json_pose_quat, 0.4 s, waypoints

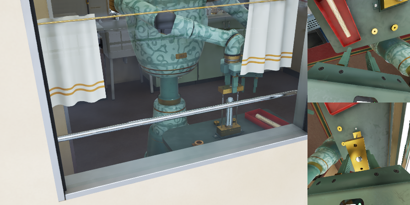R 400 105 227, 1 1 -100, 100 -6 1, 44. L 300 285 150, -1 -1 -100, -55 -83 1, 43. Base. Camera 1544 -742 778, -84 36 -40, 40 91 -4
{"right": {"position": [0.400, 0.105, 0.227], "rotation": [0.001, -0.730, -0.684, -0.005], "gripper": 0.044}, "left": {"position": [0.300, 0.285, 0.150], "rotation": [0.005, 0.957, -0.289, -0.004], "gripper": 0.043}, "base": [0.000, 0.000, 0.000]}

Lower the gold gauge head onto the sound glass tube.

{"right": {"position": [0.400, 0.105, 0.225], "rotation": [0.003, -0.730, -0.683, 0.001], "gripper": 0.034}}
